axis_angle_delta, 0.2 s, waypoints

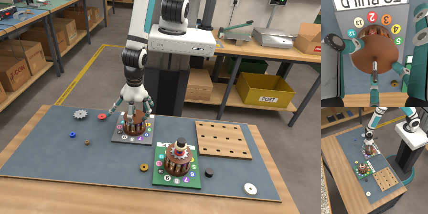R 468 -124 106, 0 0 -100, 85 52 0, 72, tips 0 -43 146, 96 -31 142, 27 35 146, -26 36 146, -100 -32 140. Base. Camera 1102 -19 639, -80 0 -60, -6 99 8

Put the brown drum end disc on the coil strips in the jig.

position: 0.0 -0.1 -0.1; rotation: 0.18 0.22 -0.96 0.8; gripper: 9.1; thumb: 0.0 -1.1 0.0; index: 1.7 -0.5 -1.3; middle: 0.4 0.9 0.0; ring: -0.5 0.8 0.0; little: -0.9 -0.3 -0.6
base: 0.0 -0.1 0.0
